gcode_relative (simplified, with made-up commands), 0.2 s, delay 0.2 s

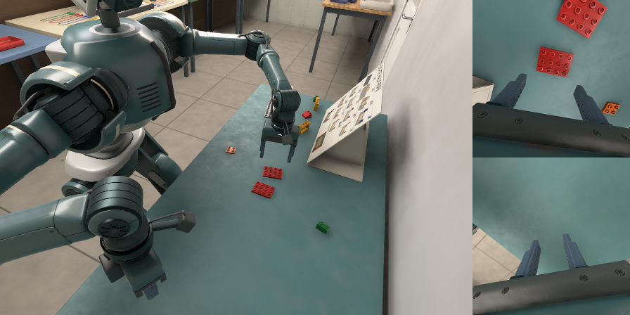R 270 -421 151, 0 0 -100, 77 -64 0, 39. L 465 95 56, 0 0 -100, -100 -1 0, 82. Base. Camera 445 -595 632, -12 74 -66, 98 21 5

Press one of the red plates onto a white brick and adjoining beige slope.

T2 G91 G1 X0.2 Y-1.9 Z-1.7
